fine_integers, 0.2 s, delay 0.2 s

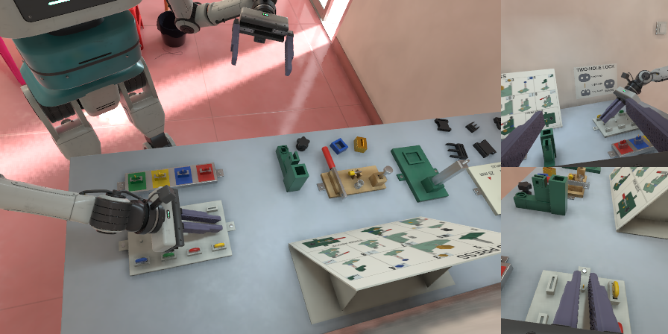R 621 32 822, 34 70 -62, 90 -43 0, 13. L 398 318 1025, 76 -64 -7, -64 -76 7, 128. Base. Camera 799 -139 1538, -31 41 -86, 61 77 15
62064,3154,82194,-20963,-13204,-10079,1278,39783,31760,102538,18867,-6133,17115,12800,0,0,0

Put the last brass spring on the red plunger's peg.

62090,3158,82133,-20984,-13199,-10085,678,39792,31762,102532,18865,-6129,17115,12800,-11,1,0
